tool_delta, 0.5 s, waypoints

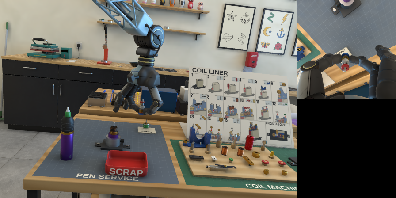R -3 249 850, -1 100 0, -84 -1 54, 16, tips 0 -24 158, 30 94 176, 0 16 160, -30 94 176. Base. Camera 334, 2 22 97, 99 -11 0

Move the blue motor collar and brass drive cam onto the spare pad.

R455501503501499500485t500509495i500501500m500487493r500501500 B500500500
